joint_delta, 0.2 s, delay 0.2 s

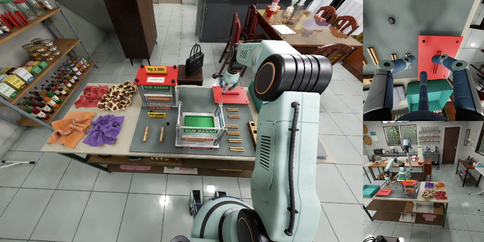R joints 2 41 65 -3 57 25, 650 -36 973, 15 -5 -99, 88 -44 16, 40, tips 0 -28 147, 24 14 146, -24 14 147. Torso joints 270. Base. Camera 43 213 1507, 55 3 -84, 5 -100 0

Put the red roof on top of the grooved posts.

R555655245524570287499t500500500i500500500m500500500 B500500500
